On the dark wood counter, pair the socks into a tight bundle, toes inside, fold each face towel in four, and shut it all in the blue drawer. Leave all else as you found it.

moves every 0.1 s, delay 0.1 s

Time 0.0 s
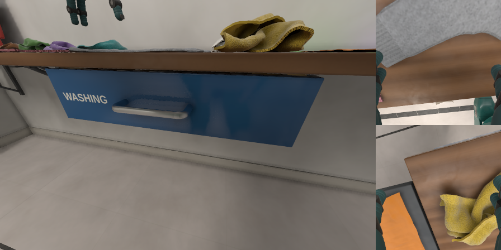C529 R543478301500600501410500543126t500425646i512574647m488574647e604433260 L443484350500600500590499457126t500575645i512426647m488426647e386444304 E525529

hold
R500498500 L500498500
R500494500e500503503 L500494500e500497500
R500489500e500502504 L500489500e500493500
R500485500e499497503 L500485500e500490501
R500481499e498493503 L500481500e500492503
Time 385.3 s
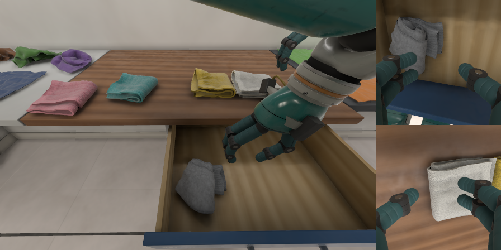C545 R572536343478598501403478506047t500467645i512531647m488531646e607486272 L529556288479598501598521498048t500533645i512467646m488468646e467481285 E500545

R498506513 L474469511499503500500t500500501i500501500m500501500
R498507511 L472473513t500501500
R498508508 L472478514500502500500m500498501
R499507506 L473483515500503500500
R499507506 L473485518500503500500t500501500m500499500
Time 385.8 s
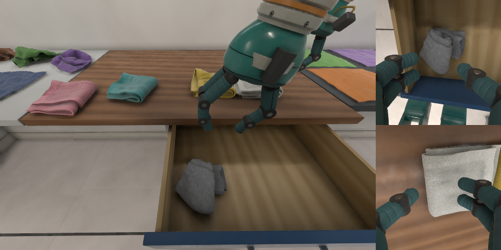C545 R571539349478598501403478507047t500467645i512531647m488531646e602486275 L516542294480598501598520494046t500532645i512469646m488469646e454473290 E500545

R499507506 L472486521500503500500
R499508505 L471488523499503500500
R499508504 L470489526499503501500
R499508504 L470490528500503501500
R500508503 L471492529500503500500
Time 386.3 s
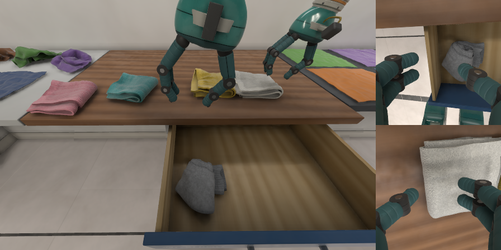C545 R570543352478598502403478506047t500467645i512531647m488531646e598487277 L500535305480598502597520488047t500533645i512469646m488468646e439468291 E500545

R500508502 L471494530500502500500
R500508502 L472496530500502500500
R499508501 L474498530501503500500
R500508500 L476500529501503501500
R501508500 L477501530500503501500
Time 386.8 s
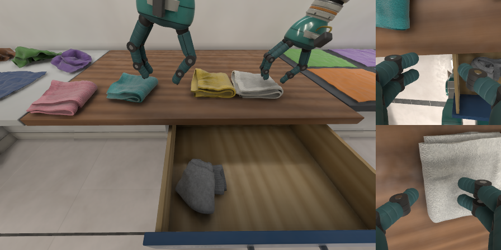C545 R570548353478598502403478506047t500467645i512531647m488531646e596489278 L484532323480598504596520483047t500533645i512468646m488468646e428464290 E500545

R500508500 L478502530500503501500
R499507500 L480503529500503501500
R500506500 L484504526
R500505501 L487504521501502500500
R500504500 L489504517
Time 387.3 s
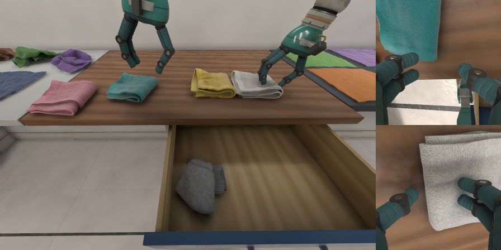C545 R570551353478598502403478506047t500467645i512531647m488531646e595490278 L473533339479598504595521478047t500533645i512468646m488468646e428465290 E500545

R500502500 L492503513500501501500
R500502500 L496502509500501501500
L499500505
hold
L500500500
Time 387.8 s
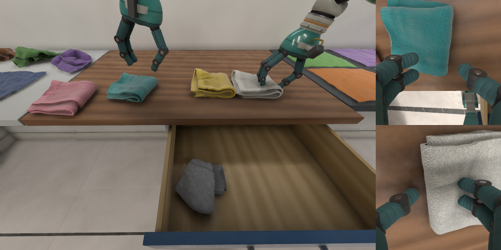C545 R570553353478598502403478506047t500467645i512531647m488531646e594491278 L470534344478597505595522477047t500533645i512468646m488468646e429465290 E500545

hold
Ri500501500
Rm500501500
hold
R500501500
hold
R500502500
R500502500
R499502500
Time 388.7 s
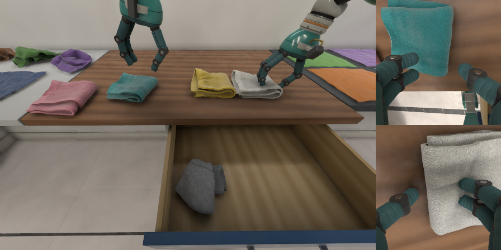C545 R570553353478598502403478506048t500467645i512532647m488532646e594491278 L470534344478597505595522477047t500533645i512468646m488468646e429465290 E500545

R499502500
hold
Rm500501501
hold
Rt500500501
R499502500500500501500t500504501i500496500m500496500
R498502500500499502500i500495500m500494500
R498502501500499504500t500505500i500495500
R498501501500500504500t500506500i500495500m500494500
